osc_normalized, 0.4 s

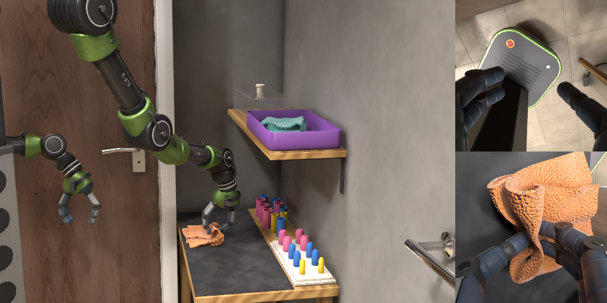R 581 -198 772, -26 27 -93, -65 66 38, 6, tips 0 -10 143, 12 13 145, -12 13 146. L 258 60 845, 0 0 -100, 45 -89 0, 56, tips 0 37 145, 12 -36 147, -12 -36 146. Base. Camera -812 -1319 1480, 77 59 -24, 61 -79 0

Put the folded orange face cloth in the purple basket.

[-0.004, 0.004, 0.030, -0.012, -0.008, 0.000, 1.00, 0.000, 0.009, -0.002, 0.000, -0.017, -0.003, 0.000, -0.013, -0.002, 0.000, 0.000, 0.000, 0.000, 0.000, 0.000, 0.12, 0.000, 0.000, 0.000, 0.000, 0.000, 0.000, 0.000, 0.000, 0.000, 0.000, 0.000, 0.000]
